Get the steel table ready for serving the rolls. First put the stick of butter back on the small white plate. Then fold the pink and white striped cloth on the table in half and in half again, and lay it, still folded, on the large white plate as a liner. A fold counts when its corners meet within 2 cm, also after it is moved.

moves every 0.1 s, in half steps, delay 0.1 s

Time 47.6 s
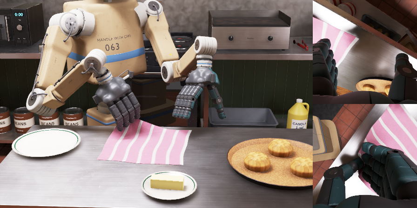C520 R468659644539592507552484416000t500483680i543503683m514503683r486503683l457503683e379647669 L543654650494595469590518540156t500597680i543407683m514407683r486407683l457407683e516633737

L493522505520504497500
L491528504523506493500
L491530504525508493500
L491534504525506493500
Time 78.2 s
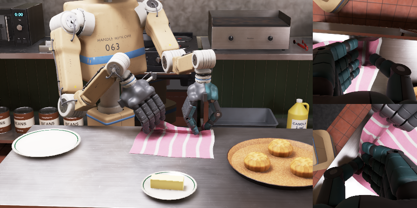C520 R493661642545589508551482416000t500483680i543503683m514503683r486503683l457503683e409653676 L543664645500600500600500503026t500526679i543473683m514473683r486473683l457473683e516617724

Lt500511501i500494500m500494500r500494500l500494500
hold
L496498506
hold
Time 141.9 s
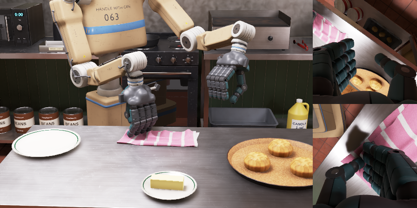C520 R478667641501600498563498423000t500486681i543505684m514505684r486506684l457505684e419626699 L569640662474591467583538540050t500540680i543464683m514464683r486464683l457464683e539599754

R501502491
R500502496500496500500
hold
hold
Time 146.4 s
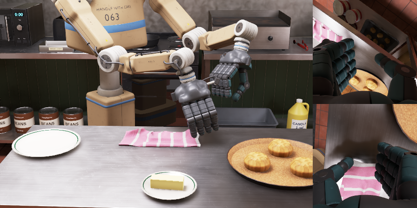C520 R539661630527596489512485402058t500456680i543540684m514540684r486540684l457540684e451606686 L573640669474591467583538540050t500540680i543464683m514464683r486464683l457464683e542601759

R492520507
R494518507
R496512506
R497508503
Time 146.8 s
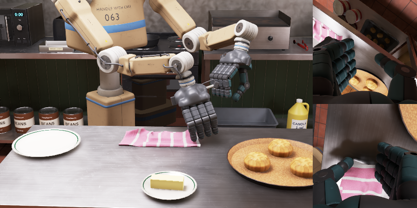C520 R539665631527596489515484402058t500456680i543540684m514540684r486540684l457540684e450607687 L573640669474591467583538540050t500540680i543464683m514464683r486464683l457464683e542601759

R497504503
hold
hold
R494504502t500494500i500505500m500505500r500505500l500505500
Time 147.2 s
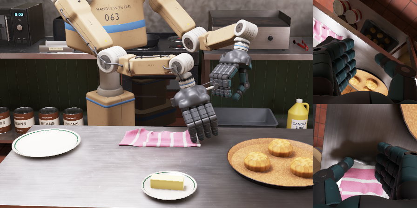C520 R539666631527596489515485402058t500457680i543540684m514540684r486540684l457540684e450606687 L573640669474591467583538540050t500540680i543464683m514464683r486464683l457464683e542601759

R495504498499504498500t500487500i500510500m500510500r500510500l500510500
R494504496501506497500t500485500
R493504498502504499500t500485500
R494504500500504500500t500487500
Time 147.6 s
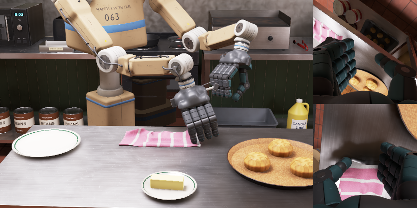C520 R539666629527596489513486402073t500450680i543549684m514549684r486549684l457549684e450606686 L573640669474591467583538540050t500540680i543464683m514464683r486464683l457464683e542601759

R494504500500506500500t500489500
hold
R493504505500502500500
Rt500495500
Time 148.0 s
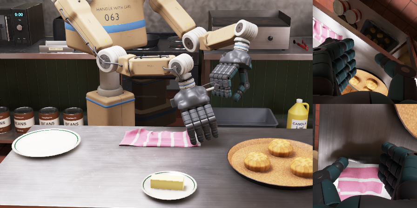C520 R538666628527596489509486401082t500442680i543550684m514550684r486550684l457550684e450605684 L573640669474591467583538540050t500540680i543464683m514464683r486464683l457464683e542601759

Rt500502501i500499500m500499500r500499500l500499500
Rt500508500i500497499m500497499r500497499l500497499
Rt500513499i500495499m500495499r500495499l500495499
R495504504t500514499
Ri500496500m500496500r500496500l500496500
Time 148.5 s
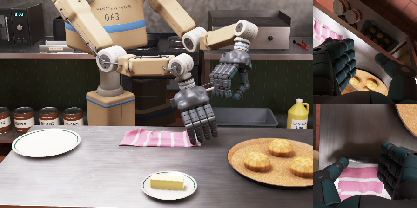C520 R538666628527596490509487401077t500445680i543548683m514548683r486548683l457548683e450605684 L573640669474591467583538540050t500540680i543464683m514464683r486464683l457464683e542601759

Rt500507500i500496500m500496500r500496500l500496500
Rt500503500i500496500m500496500r500496500l500496500
Ri500496500m500496500r500496500l500496500
hold
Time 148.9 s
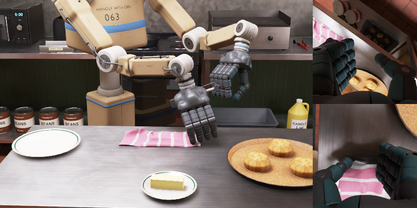C520 R538667628527596490509487401063t500454679i543543683m514543683r486543683l457543683e450605684 L573640669474591467583538540050t500540680i543464683m514464683r486464683l457464683e542601759

hold
R498500505496498500500t500502500i500498500m500498500r500498500l500498500
R500498504494498500500t500510500i500495500m500495500r500495500l500495500
R498498507494496502500t500518497i500491499m500491499r500491499l500491499
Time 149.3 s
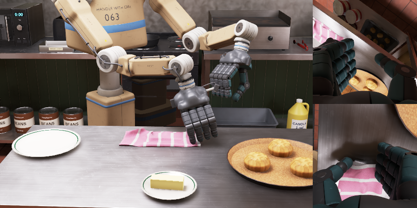C520 R538666628527596488509485402060t500455679i543540683m514540683r486540683l457540683e450606685 L573640669474591467583538540050t500540680i543464683m514464683r486464683l457464683e542601759

R499500509496496501500t500523495i500489498m500489498r500489498l500489498
R500498511498494501500t500520495i500489498m500489498r500489498l500489498
R497496510497494499500t500493502i500504501m500504501r500504501l500504501
R497496510496494500500i500507502m500507502r500507502l500507502
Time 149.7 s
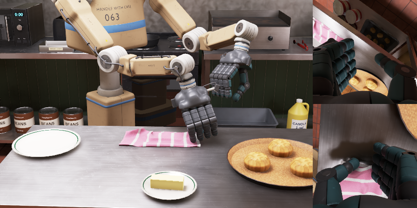C520 R539667629526596487513483402029t500474676i543529681m514529681r486529681l457529681e450606686 L573640669474591467583538540050t500540680i543464683m514464683r486464683l457464683e542601759

R497498510
hold
R496500506
Rt500497501
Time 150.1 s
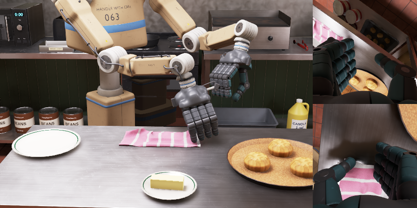C520 R539666630526595486514482403049t500462680i543537684m514537684r486537684l457537684e450607688 L573640669474591467583538540050t500540680i543464683m514464683r486464683l457464683e542601759

R495498504t500497501 L494498502
R495496508500496500500
R497494514502494499500t500497501
R497498516504494499500 L494496502
R497502510t500499500
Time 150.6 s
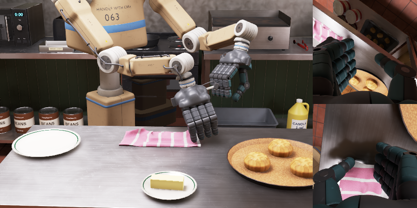C520 R539666631527596487516483403051t500460680i543537684m514537684r486537684l457537684e450607688 L573640669474591467583538540050t500540680i543464683m514464683r486464683l457464683e542601759

R495506504502498499500t500501500
R494508502
R494508502502500499500
hold
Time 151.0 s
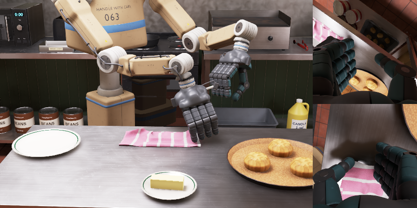C520 R539666631528596490518484403051t500460680i543537684m514537684r486537684l457537684e450607687 L573639670474591467583538540050t500540680i543464683m514464683r486464683l457464683e542601759

hold
R496506501500500500500t500499500i500501500m500501500r500501500l500501500
R496506500502500499500t500492500i500507500m500507500r500507500l500507500 L496498501
R495506498501502497500t500485500i500511500m500511500r500511500l500511500
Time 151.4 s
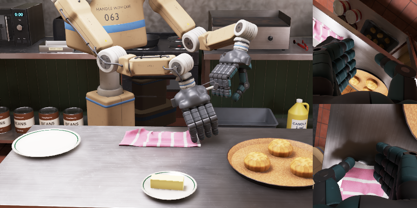C520 R539667632527596491518486403051t500460680i543537684m514537684r486537684l457537684e450606686 L573639669474591467583538540050t500540680i543464683m514464683r486464683l457464683e542601759

R493504498499506498500t500484500
R492506501500506500500t500484500
R492506501500506500500t500486500
R492506501502506499500t500488500
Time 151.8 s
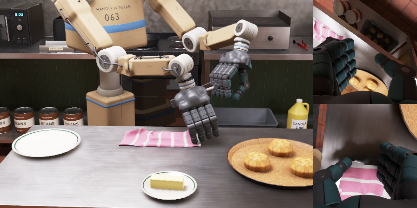C520 R539667630528596492514488402070t500451680i543547684m514547684r486547684l457547684e450606685 L573640669474591467583538540050t500540680i543464683m514464683r486464683l457464683e542601759

R492506501502506499500
R494506500
R494504500497504499500t500497501
Rt500505501i500498500m500498500r500498500l500498500
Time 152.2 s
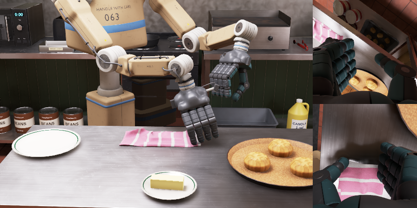C520 R539667629528596493510489401078t500444680i543548684m514548684r486548684l457548684e450605683 L573639669474591467583538540050t500540680i543464683m514464683r486464683l457464683e542601759

Rt500512500i500496500m500496500r500496500l500496500
Rt500518498i500494499m500494499r500494499l500494499
R494506502498500501500t500517498i500494499m500494499r500494499l500494499
R494504502t500511499i500495499m500495499r500495499l500495499
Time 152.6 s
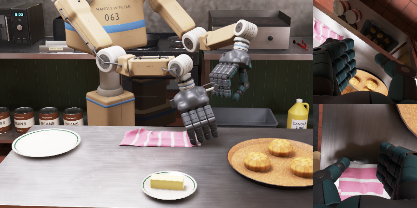C520 R539667629528596492509489401069t500450680i543545683m514545683r486545683l457545683e449605684 L573639670474591467583538540050t500540680i543464683m514464683r486464683l457464683e542601759

Ri500495500m500495500r500495500l500495500
Rt500501501
Ri500496501m500496501r500496501l500496501
Rt500499501
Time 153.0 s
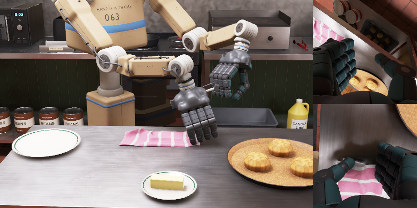C520 R538667628528596491509488401054t500460679i543540683m514540683r486540683l457540683e450605684 L573640669474591467583538540050t500540680i543464683m514464683r486464683l457464683e542601759

hold
R496496506t500499501
R496486506i500501500m500501500r500501500l500501500
R499480509t500499501
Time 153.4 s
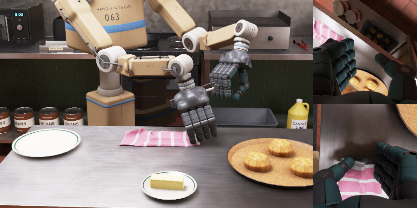C520 R538666628527596491509488401053t500458680i543537684m514537684r486537684l457537684e450605684 L573640669474591467583538540050t500540680i543464683m514464683r486464683l457464683e542601759

R501482515496498500500i500502500m500502500r500502500l500502500
R505490519494498500500
R506498521494498502500
R505502513494498502500
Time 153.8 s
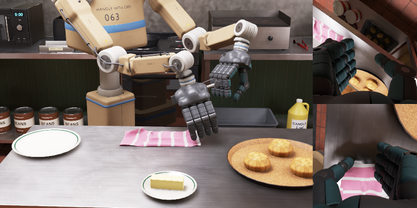C520 R540664631527596489510486402056t500457681i543539684m514539684r486539684l457539684e450606687 L573639669474591467583538540050t500540680i543464683m514464683r486464683l457464683e542601759

R501504508
R498502505
R495500504
hold
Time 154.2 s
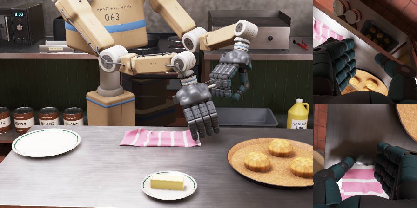C520 R540665632526596487510484402056t500457681i543539684m514539684r486539684l457539684e451606688 L573640669474591467583538540050t500540680i543464683m514464683r486464683l457464683e542601759

hold
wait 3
R494498502
hold
hold
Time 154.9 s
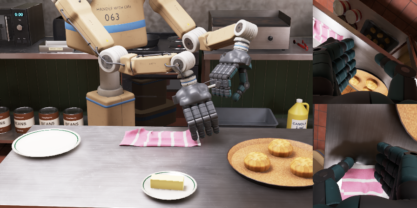C520 R540665631527596487510484402056t500457681i543539684m514539684r486539684l457539684e451606688 L573640669474591467583538540050t500540680i543464683m514464683r486464683l457464683e542601759

hold
R495502510
R495506515
R496508512
R496508506
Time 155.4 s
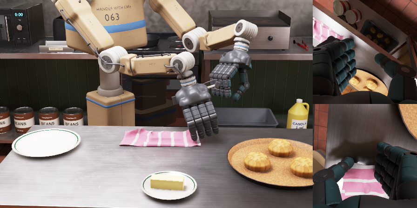C520 R540666633527595487510484402056t500457681i543539684m514539684r486539684l457539684e451607689 L573640669474591467583538540050t500540680i543464683m514464683r486464683l457464683e542601759

R495506504
hold
hold
R495504504500500500500t500494500i500505500m500505500r500505500l500505500
R494504502t500488500i500509500m500509500r500509500l500509500
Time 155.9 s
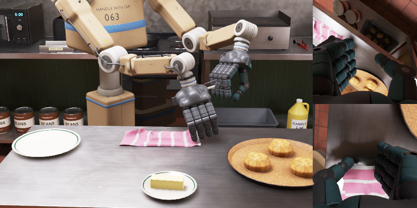C520 R540666633527596487510484402055t500458680i543539684m514539684r486539684l457539684e451607689 L573640669474591467583538540050t500540680i543464683m514464683r486464683l457464683e542601759

R494504500502502499500t500487500
R494504500502504499500t500486499i500506500m500506500r500506500l500506500
R491504499502506499500t500488499
R492504501502506499500t500490500
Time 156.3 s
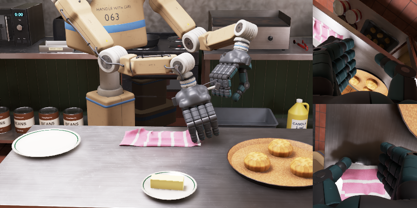C520 R540666632527596488508486401072t500450680i543547684m514547684r486547684l457547684e451606688 L573640669474591467583538540050t500540680i543464683m514464683r486464683l457464683e542601759

R494502500502506499500t500492500
R494502500500504500500
R494502500499504498500t500496500
Rt500498501
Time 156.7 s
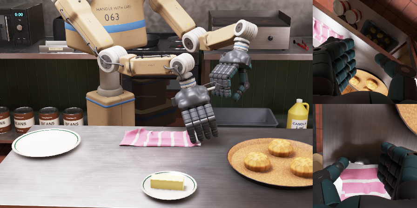C520 R539666630527596488503487401079t500443680i543548684m514548684r486548684l457548684e451606687 L573640669474591467583538540050t500540680i543464683m514464683r486464683l457464683e542601759

R495502504t500500501
Rt500501501
Rt500502501
Rt500503501
Rt500504501
R496504501502500499500t500504500
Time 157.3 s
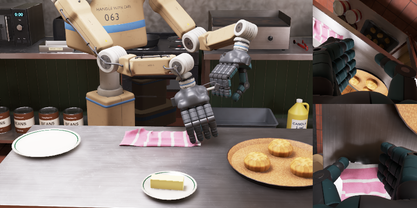C520 R539666631527596489503488401078t500444681i543548684m514548684r486548684l457548684e450606687 L573639669474591467583538540050t500540680i543464683m514464683r486464683l457464683e542601759

R496504500504500499500t500504500 L496498501
R495504498t500504500
R494502502499500498500i500498500m500498500r500498500l500498500
Rt500507500i500496500m500496500r500496500l500496500
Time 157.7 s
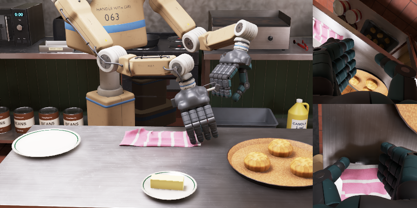C520 R539667630528596491502490400076t500447681i543548684m514548684r486548684l457548684e450605685 L573640669474591467583538540050t500540680i543464683m514464683r486464683l457464683e542601759

R493502505t500509499i500495500m500495500r500495500l500495500
Rt500507499
Ri500496500m500496500r500496500l500496500
R496502506
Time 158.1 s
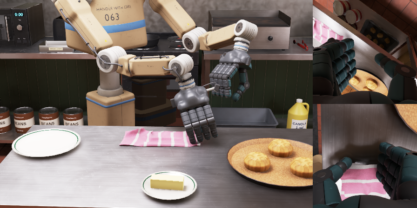C520 R539667630528596490502489401065t500453680i543544684m514544684r486544684l457544684e450606685 L573640669474591467583538540050t500540680i543464683m514464683r486464683l457464683e542601759

Rt500498500i500501500m500501500r500501500l500501500
R496502506504500499500t500491501i500508500m500508500r500508500l500508500
R494502502t500487501i500512500m500512500r500512500l500512500
R493504498504502499500i500511500m500511500r500511500l500512500
R493502498504504499500t500491500l500510500
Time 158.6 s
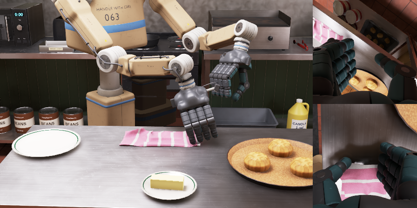C520 R539667630528596491502490401074t500449680i543549684m514549684r486549684l457549684e450606685 L573639670474591467583538540050t500540680i543464683m514464683r486464683l457464683e542601759

R494502500502504499500t500492500l500507500
R494502500t500493500l500506500
R494502502500502500500t500496500
hold
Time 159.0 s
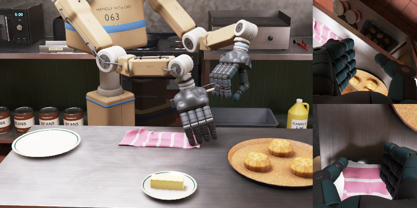C520 R539667628528596491499491400089t500441681i543556684m514556684r486556684l457556684e450605684 L573640669474591467583538540050t500540680i543464683m514464683r486464683l457464683e542601759

hold
R494490507
R491476505t500498499
R482456505t500500499l500502500
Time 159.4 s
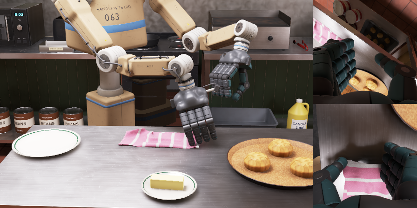C520 R538666628528596491498492400091t500440681i543556684m514556684r486556684l457556684e449605684 L573640669474591467583538540050t500540680i543464683m514464683r486464683l457464683e542601759

R474446505t500501500l500501500
R481464505l500499500
R491488504l500499500
Rl500499500
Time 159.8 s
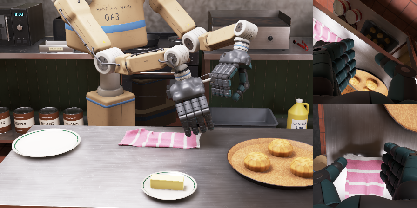C520 R535657628528595491497491400091t500440680i543556684m514556684r486556684l457556684e447607684 L573639670474591467583538540050t500540680i543464683m514464683r486464683l457464683e542601760

Rl500500499
R497498503l500500499 L496496501
R497488503l500501500e515462473 L494486502e510462475
R496470506l500501500e516446475 L494470502e510446475
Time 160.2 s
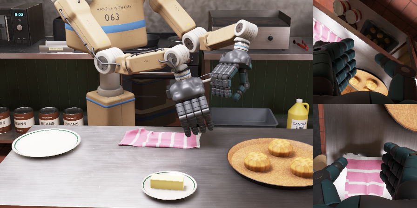C520 R535657628528596491498491400090t500440680i543556683m514556683r486556683l457556683e448607684 L573640669474591467583538540050t500540680i543464683m514464683r486464683l457464683e542601759

R498456505e516434475 L496458501e509434473
R498456505e515432473 L496456501e509432473
R497464503e515434473 L496462501e509434473
R497478503e515444473 L496476501e509446473
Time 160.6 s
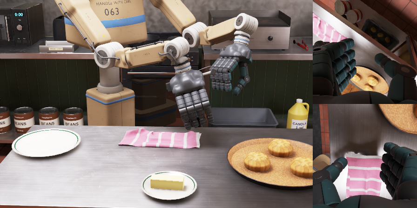C520 R535649628528596491498491400090t500440680i543556683m514556683r486556683l457556683e448600684 L573632669474591467583538540050t500540680i543464683m514464683r486464683l457464683e542594760

hold
hold
hold
hold
